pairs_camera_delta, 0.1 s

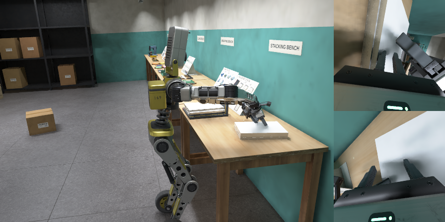R 669 63 1781, 57 65 50, -3 63 -78, 76. L 627 70 1811, 30 71 -63, -7 -65 -76, 20. Base. Camera 700, -4 -95 -30

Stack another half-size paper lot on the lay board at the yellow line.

R: position x=-1 y=+18 z=+4 rotation rx=+1.3 ry=-0.3 rz=+1.1 grip=-5 | L: position x=+3 y=+2 z=-1 rotation rx=-0.1 ry=+0.0 rz=+0.1 grip=-20 | base forward=+0 left=+0 turn_left=+0.0
